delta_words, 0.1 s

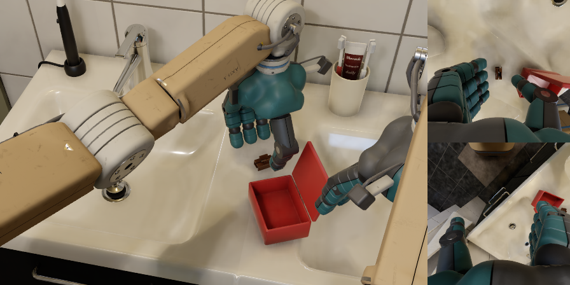R 230 592 414, 0 100 0, -54 0 84, 156, tips 0 -96 181, 43 93 184, 14 93 184, -14 93 184, -43 93 184. L 92 756 732, 1 100 -4, 40 -4 -92, 54, tips 0 43 180, 43 -36 184, 14 -36 184, -14 -36 184, -43 -36 184. Camera 1666, 0 72 70, 100 1 0

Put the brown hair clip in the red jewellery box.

R left 1 near 2 tipaway 0 L right 1 down 14 away 1 tipaway 0 close 8t500494500i500504500m500504500r500504500l500504500
